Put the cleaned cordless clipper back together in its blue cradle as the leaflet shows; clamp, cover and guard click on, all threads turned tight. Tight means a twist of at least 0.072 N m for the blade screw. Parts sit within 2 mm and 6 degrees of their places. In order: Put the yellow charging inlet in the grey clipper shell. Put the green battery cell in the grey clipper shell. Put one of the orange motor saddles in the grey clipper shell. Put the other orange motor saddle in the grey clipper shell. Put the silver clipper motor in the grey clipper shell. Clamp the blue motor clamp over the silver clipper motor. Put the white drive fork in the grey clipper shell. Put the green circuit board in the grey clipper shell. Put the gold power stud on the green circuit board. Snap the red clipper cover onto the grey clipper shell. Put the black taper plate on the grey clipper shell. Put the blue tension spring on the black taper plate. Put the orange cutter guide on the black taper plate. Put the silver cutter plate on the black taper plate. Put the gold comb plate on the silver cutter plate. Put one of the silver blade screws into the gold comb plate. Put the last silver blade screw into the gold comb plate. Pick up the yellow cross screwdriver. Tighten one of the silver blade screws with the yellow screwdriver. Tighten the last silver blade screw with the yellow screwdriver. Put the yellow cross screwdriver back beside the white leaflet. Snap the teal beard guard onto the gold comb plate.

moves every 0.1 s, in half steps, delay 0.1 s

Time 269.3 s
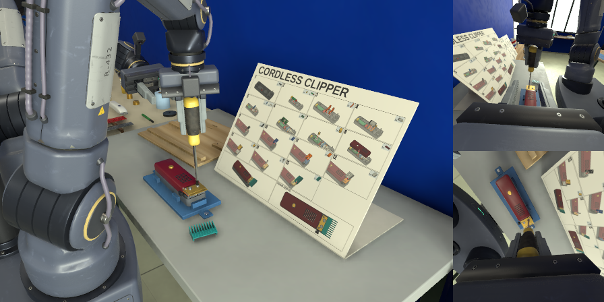C527 R479577419500600500600500509029e465489348 L460568451555526421418500443042e363510487

R502504497500614500500e484494507
R500504496500614500500
R498498499500500500500
hold
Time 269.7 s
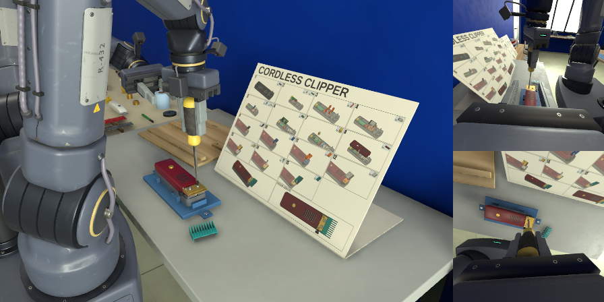C527 R479577419500600500579500439029e462488348 L460568451555526421418500443042e363510487

hold
hold
hold
R499500497500504500500
